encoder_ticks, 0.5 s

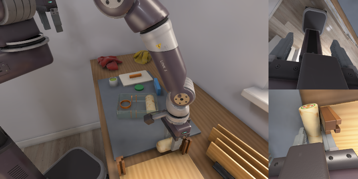R joints 68 64 36 53 0 27 -32, 226 -607 42, 0 0 -100, -60 -80 0, 39. L joints -31 8 6 137 0 30 31, 281 54 347, 0 0 -100, 0 -100 0, 94. Torso joints 920. Base. Camera -95 -681 494, 66 47 -58, 56 -82 -3
2825,2776,2455,2654,2050,2351,1688,39,1696,2134,2113,3601,2049,2392,2400,94,920,0,0,2048

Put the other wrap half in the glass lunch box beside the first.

2821,2690,2474,2714,2050,2360,1692,34,1697,2133,2113,3603,2049,2391,2398,94,920,0,0,2048
